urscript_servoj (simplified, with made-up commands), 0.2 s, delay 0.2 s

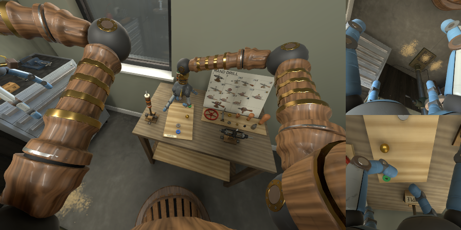R joints 32 97 -110 93 97 -69 29, 722 -133 117, 0 1 -100, 87 50 0, 42, tips 0 -30 163, 143 0 160, 0 31 163, -143 0 160. L joints -20 103 70 116 -107 -101 -44, 489 532 427, 5 1 -100, -56 -83 -4, 195, tips 0 110 179, 110 0 179, 0 -110 179, -110 0 179. Torso joints 303. Camera 113 -8 761, 61 -7 -79, -10 -99 0
right: servoj([0.5576, 1.6983, -1.9255, 1.6209, 1.6904, -1.2061, 0.4980])
right: rq_move(200)
right: set_thumb([0.000, -0.030, 0.163])
right: set_index([0.143, 0.000, 0.160])
right: set_middle([0.000, 0.031, 0.163])
right: set_ring([-0.143, 0.000, 0.160])
left: servoj([-0.3572, 1.8019, 1.2264, 2.0267, -1.8740, -1.7661, -0.7624])
left: rq_move(0)
left: set_thumb([0.000, 0.110, 0.179])
left: set_index([0.110, 0.000, 0.179])
left: set_middle([0.000, -0.110, 0.179])
left: set_ring([-0.110, 0.000, 0.179])
set_torso([0.303])

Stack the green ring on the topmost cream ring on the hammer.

right: servoj([0.5896, 1.6151, -1.9730, 1.4768, 1.6526, -1.1681, 0.1678])
right: set_index([0.147, 0.000, 0.158])
right: set_ring([-0.148, 0.000, 0.157])
left: servoj([-0.3573, 1.8034, 1.2240, 2.0251, -1.8765, -1.7673, -0.7617])
set_torso([0.302])
